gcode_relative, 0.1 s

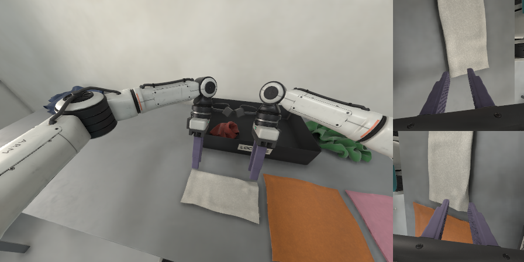R 403 -161 69, -45 6 -89, 87 -19 -45, 39. L 426 35 67, -45 5 -89, -88 11 45, 37. Base. Head 6 43. Camera 153 8 476, 73 7 -68, 10 -100 0

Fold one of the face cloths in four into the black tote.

T1 G91 G1 X-1.7 Y2.1 Z7.1 A-1.7 B-1.1 C-3.3 S41.9
T2 G91 G1 X-0.9 Y3.6 Z6.9 A-0.5 B-1.7 C0.2 S44.6
